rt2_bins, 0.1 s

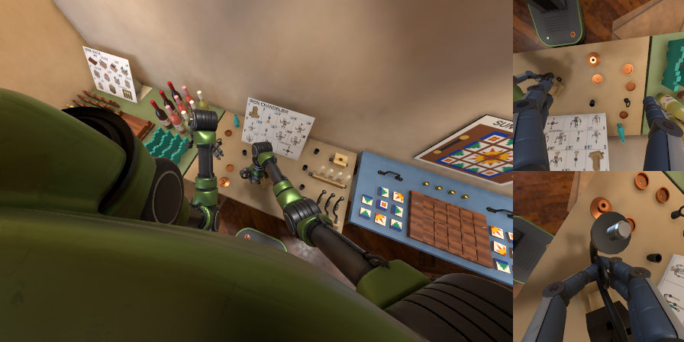R 419 205 955, 2 40 -92, 78 56 26, 0, tips 0 -6 144, 12 5 146, -12 5 146. L 403 402 1143, -1 -4 -100, 21 98 -4, 126, tips 0 75 145, 12 -74 147, -12 -74 147. Base. Camera 90 26 1828, 39 16 -91, 38 -92 0

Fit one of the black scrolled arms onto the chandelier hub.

0 128 128 125 129 128 128 255 128 128 128 128 128 128 128 128 128 128 128 128 128 128 128 0 128 128 128 128 128 128 128 128 128 128 128 128
